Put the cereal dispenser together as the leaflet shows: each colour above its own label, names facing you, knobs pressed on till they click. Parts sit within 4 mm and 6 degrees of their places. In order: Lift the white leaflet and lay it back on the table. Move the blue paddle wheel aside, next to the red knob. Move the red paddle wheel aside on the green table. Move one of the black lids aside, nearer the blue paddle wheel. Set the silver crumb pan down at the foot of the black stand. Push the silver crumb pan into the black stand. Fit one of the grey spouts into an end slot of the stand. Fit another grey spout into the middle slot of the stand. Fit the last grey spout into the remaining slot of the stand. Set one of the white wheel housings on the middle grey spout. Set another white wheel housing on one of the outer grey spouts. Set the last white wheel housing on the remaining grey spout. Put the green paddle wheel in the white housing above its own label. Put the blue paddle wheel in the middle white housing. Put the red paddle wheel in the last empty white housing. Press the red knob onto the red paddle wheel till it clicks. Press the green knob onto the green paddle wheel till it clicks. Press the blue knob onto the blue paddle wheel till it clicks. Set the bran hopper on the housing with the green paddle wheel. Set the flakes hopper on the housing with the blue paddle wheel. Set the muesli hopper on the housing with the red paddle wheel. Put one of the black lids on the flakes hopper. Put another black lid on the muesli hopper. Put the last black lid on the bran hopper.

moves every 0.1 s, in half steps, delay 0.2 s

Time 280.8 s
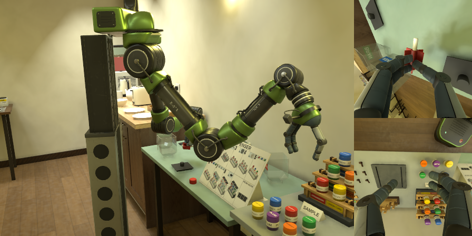C512 R596581487500600501448499586064t500459645i512540646m488540646e526583522 L512654761476579556504559419000t500507644i512493646m488493646e476600671

L528470504499550514500
L528470504499550514500
L530472504499550514500
L528472504499550514500
L528472504499550514500
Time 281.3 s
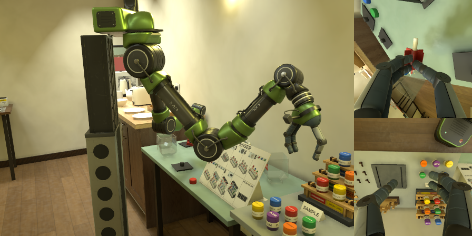C512 R596581487500600501448499586064t500459645i512540646m488540646e526583522 L518649761489578562472557423000t500507644i512493646m488493646e478600671

L528470504499550514500
L530470504499548514500
L530470504499548514500
L530470504499548514500
L530468504499550514500
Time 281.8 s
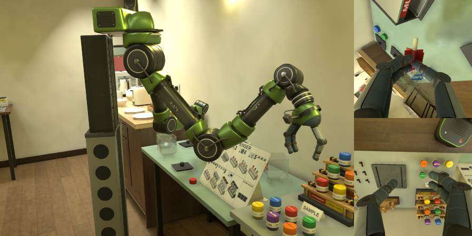C512 R596581487500600501448499586064t500459645i512540646m488540646e526583522 L525643762504578563441552439000t500507644i512493646m488493646e479600671

L530468504499550514500
L530468504497550516500t500482491i500517492
L530468504497550516500
L530466504497548516500
L530466504497548516500
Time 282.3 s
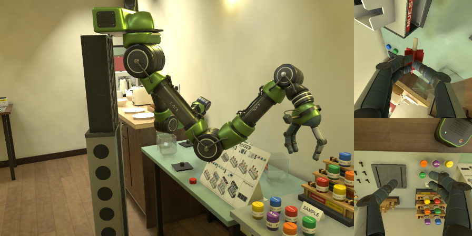C512 R596581487500600501448499586064t500459645i512540646m488540646e526583522 L531638763515580559421545459000t500507644i512493646m488493646e481599673

L530466502495548516500
L530466502495548518500
L530466502495548518500
L530466504497548518500
L532468503495548516500
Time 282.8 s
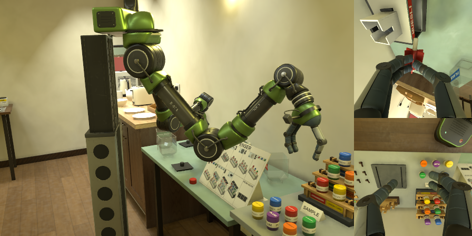C512 R596581487500600501448499586064t500459645i512540646m488540646e526583522 L537631763523583550407534486000t500507645i512493646m488493646e484598675

L532466503495548516500
L534466503495548516500
L532468501497550518500
L534470501497550518500
L532472501497548518500
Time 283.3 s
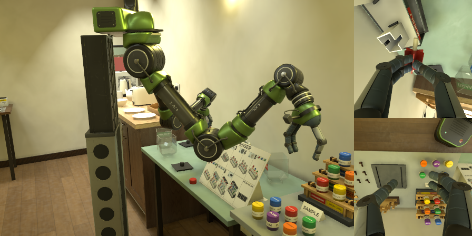C512 R596581487500600501448499586064t500459645i512540646m488540646e526583522 L544625764528588539404523516000t500507645i512493646m488493646e488595678

L534472503495548518500
L534474503495548516500
L534478503495548516500
L534480503497548516500
L536484503497548516500
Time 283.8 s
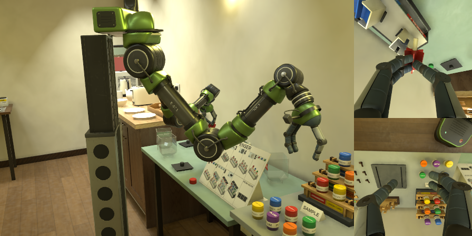C512 R596581487500600501448499586064t500459645i512540646m488540646e526583522 L552620764528592526414512549000t500507645i512493646m488493646e493593682

L536486501497548518500
L534492501497548518500
L534496501497550518500
L532500503497550516500
L530504502497548516500
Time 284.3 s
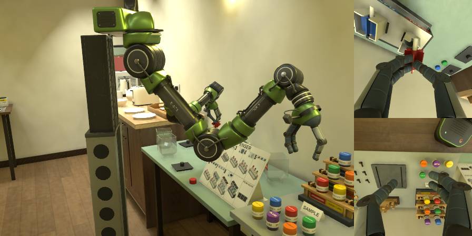C512 R596581487500600501448499586064t500459645i512540646m488540646e526583522 L559619765523596516433504574000t500507645i512493646m488493646e498590685

L526506502497546516500
L520512500497542514500
L514520501497534512500
L508526499
L504526500
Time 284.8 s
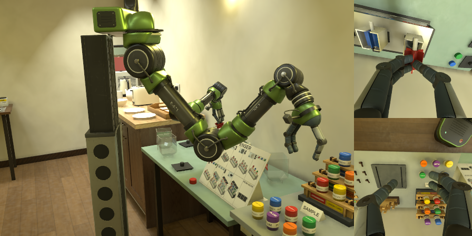C512 R596581487500600501448499586064t500459645i512540646m488540646e526583522 L563621765517598508454500589000t500507645i512493646m488493646e501587687

L500520498500504500500
L498514500
L498508500
hold
L498502498
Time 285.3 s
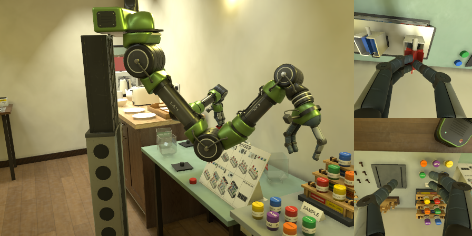C512 R596581487500600501448499586064t500459645i512540646m488540646e526583522 L564625765516598507459500591000t500507645i512493646m488493646e501588687

hold
hold
hold
L498508498500500502500
L496518496498498502500
L496524496
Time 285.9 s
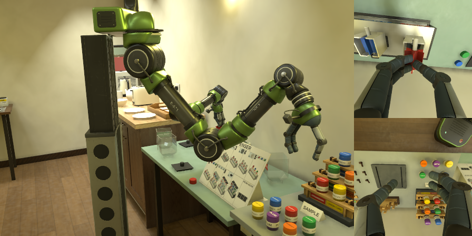C512 R596581487500600501448499586064t500459645i512540646m488540646e526583522 L564626765516598507459500591000t500507645i512493646m488493646e500588687

L496522496
L492518497
L490514495
L490512495
L494514497
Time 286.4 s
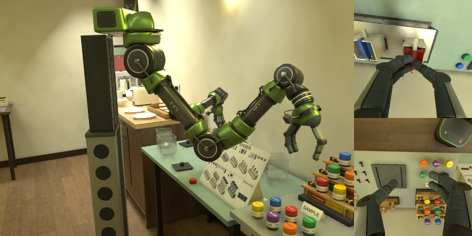C512 R596581487500600501448499586064t500459645i512540646m488540646e526583522 L563630764515599507458500591000t500507645i512493646m488493646e500588686

L500514500497500508500
L508516503493500517500
L513516507490500525500
L513516507488500527500
L508510503490500521500
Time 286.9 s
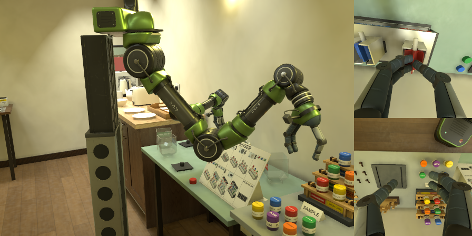C512 R595581487500600501448499586064t500459645i512540646m488540646e526583522 L564633764509600504458500591000t500507645i512493646m488493646e503586688

hold
L500500498
hold
hold
Lt500483491i500518491m500517492
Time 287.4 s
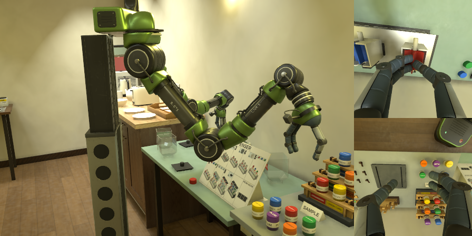C512 R596581487500600501448499586064t500459645i512540646m488540646e526583522 L565635765499600499458500591000t500507645i512493646m488493646e508581691

hold
L500504500
L498510498
L498514498
L498518498
L498514498
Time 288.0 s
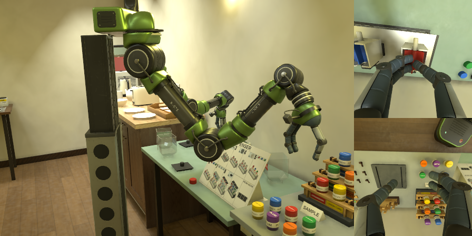C512 R596581487500600501448499586064t500459645i512540646m488540646e526583522 L565637765500600499458500591000t500507645i512493646m488493646e508581691

L498510500t500487494i500513494m500513494
L498504500t500496498i500505498m500504498
Lt500501500i500499500m500499500
Lt500502500i500498500m500498500
Lt500502500i500497500m500497500
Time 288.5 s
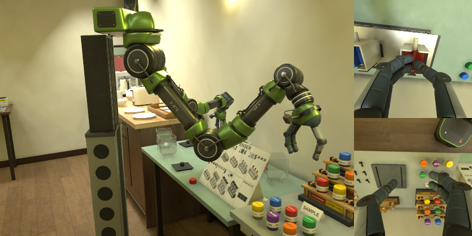C512 R596581487500600501448499586064t500459645i512540646m488540646e526583522 L565639765500600499458500591000t500509645i512493646m488492646e508581691

hold
hold
Lt500502500i500498500m500499500
L498498498t500504500i500496500m500497500
L498496498
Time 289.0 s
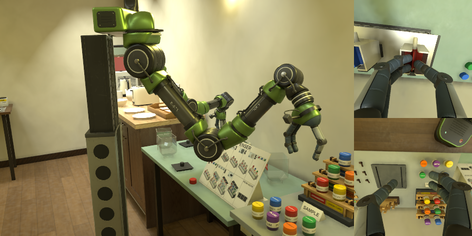C512 R596581487500600501448499586064t500459645i512540646m488540646e526583522 L565639765500600499458500591004t500511645i512490646m488489646e508581692

L498492498t500505500i500496500m500496500
L498486498i500497500m500497500
L498480496502500500500
L493462489506496498500
L486448473510492495500m500499500
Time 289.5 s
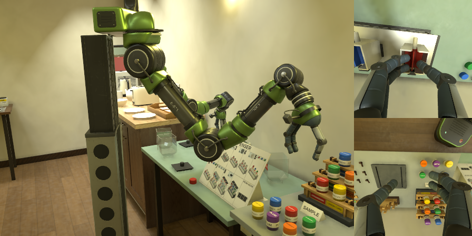C512 R596581487500600501448499586064t500459645i512540646m488540646e526583522 L565637765500600500458500591015t500517645i512485646m488485646e508581691

L469446442517486491500
L450454410525482488500
L436474383531480485500
L427490370533478483500t500505500i500495500m500495500
L425506366531480483500t500513500i500486500m500487500
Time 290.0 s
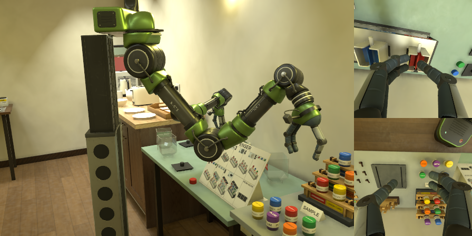C512 R596581487500600501448499586064t500459645i512540646m488540646e526583522 L559629754505599512450492586016t500517645i512484646m488484646e499591679

L425516366529482484500t500516500i500483500m500484500
L425524368527484484500i500487500m500487500
L425526372527484484500
L425528374525486482500
L423530374522488480500
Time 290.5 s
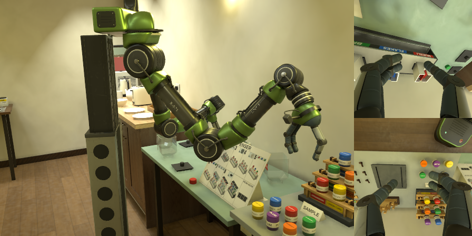C512 R596581487500600501448499586064t500459645i512540646m488540646e526583522 L546632729513594532439482577048t500533645i512468647m488468647e475602657

L423534374520492476500
L421538374520496472500
L422542376515502469500
L424546380513506465500
L426554386507512461500
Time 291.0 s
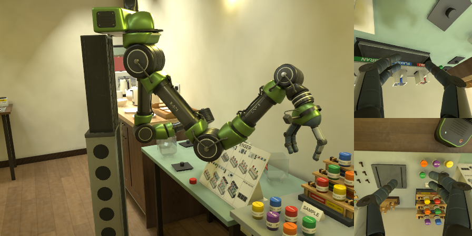C512 R596581487500600501448499586064t500459645i512540646m488540646e526583522 L532638705525585547432482571050t500534645i512467646m488467646e446602647

L431560389503516458500
L438568399498520456500
L442572406494522456500
L449576418490524457500
L456578429488524457500
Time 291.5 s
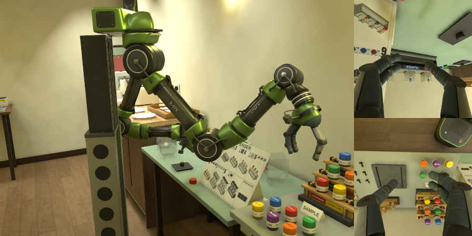C512 R595581487500600501448499586064t500459645i512540646m488540646e526583522 L520649684551572546436497577050t500534645i512467646m488467646e419592657

L464576447489520463500
L473570462492516471500
L482560477494510480500
L489550489
L496532494498504496500
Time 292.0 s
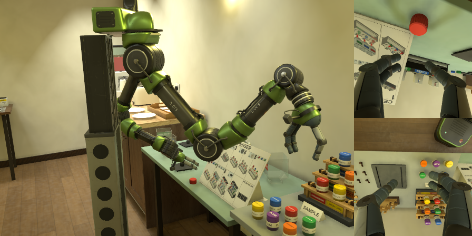C512 R596581487500600501448499586064t500459645i512540646m488540646e526583522 L514663673572560535447515584050t500534645i512467646m488467646e417587677

L498518498
hold
hold
hold
hold
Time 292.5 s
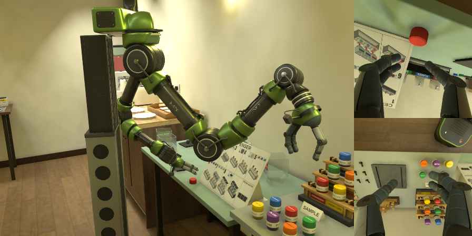C512 R596581487500600501448499586064t500459645i512540646m488540646e526583522 L514667672574559533449517585050t500534645i512467646m488467646e418588678

hold
L500514500
L500530500
L502546500
L502554500
L502554500
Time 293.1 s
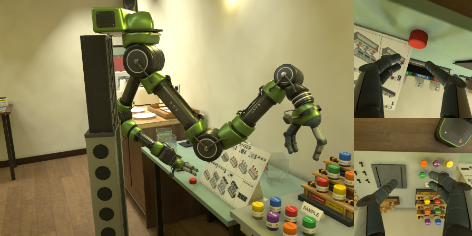C512 R596581487500600501448499586064t500459645i512540646m488540646e526583522 L514671672574559533449517585050t500534645i512467646m488467646e419589677

L500548500t500496500i500504500m500504500
L498536500t500489500i500512500m500512500
L498524500t500489500i500512500
Li500508500m500508500
Lt500493498i500506498m500504498
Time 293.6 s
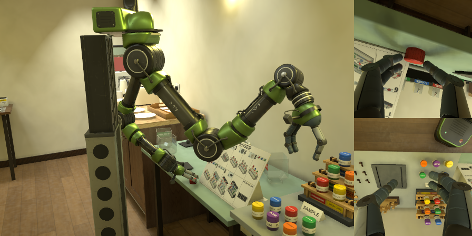C512 R596581487500600501448499586064t500459645i512540646m488540646e526583522 L514679672574559533449517585034t500526645i512474647m488475647e423591674

Lt500482493i500515495m500511496
Lt500472486i500524490m500519492
Li500526490
Lt500474488i500532488m500515494
Lt500477491i500535487m500506499
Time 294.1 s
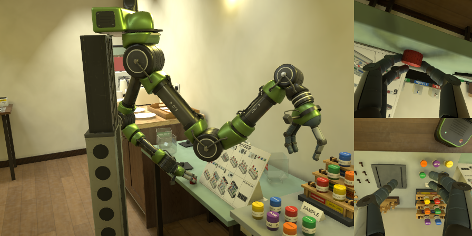C512 R596581487500600501448499586064t500459645i512540646m488540646e526583522 L514680672574559533449517585022t500519642i512471647m488490641e423592674

L498500498500502500500m500503500
Li500536486m500501501
hold
hold
L500476500498498500500
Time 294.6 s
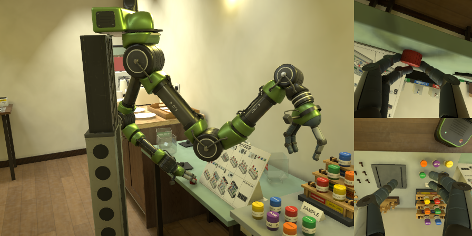C512 R596581487500600501448499586064t500459645i512540646m488540646e526583522 L514680672574559532450517585020t500519643i512471647m488494641e423591674

L500450502498494498500
L499432508494480497500
L497430516492468495500
L500438522487458491500
L502444526487452491500
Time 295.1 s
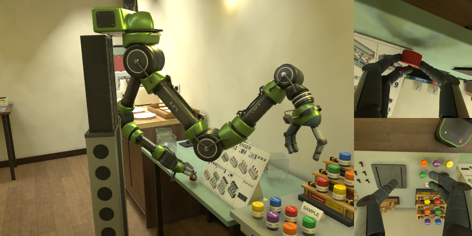C512 R596581487500600501448499586064t500459645i512540646m488540646e526583522 L514672673572559536444519580020t500519643i512471647m488493641e420590675

L506450528487450491500i500537485m500500501
L509454531487450491500
L511460533487450489500
L513462537487450489500
L517464539487450489500
